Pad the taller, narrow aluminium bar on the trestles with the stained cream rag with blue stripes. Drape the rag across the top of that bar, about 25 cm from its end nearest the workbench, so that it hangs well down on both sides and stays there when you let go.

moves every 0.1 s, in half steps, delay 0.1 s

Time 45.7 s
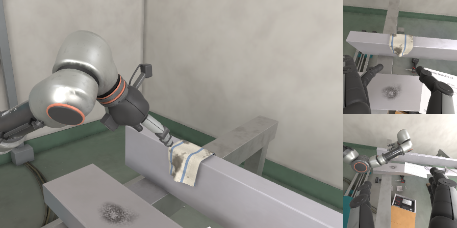C522 R393520297573541555567473431126t500425645i523574647m500574647r477574647e293554257 L493566385545574550574500433074t500547645i523400631m500455647r477400631e400567377

hold
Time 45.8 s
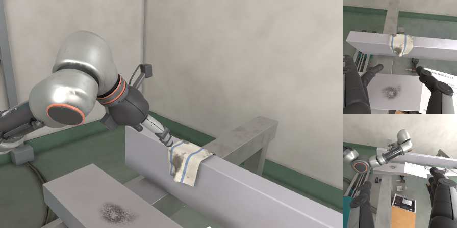C522 R393520297573541555567473431126t500425645i523574647m500574647r477574647e293554257 L493566385545574550574500433074t500547645i523400631m500455647r477400631e400567377

done
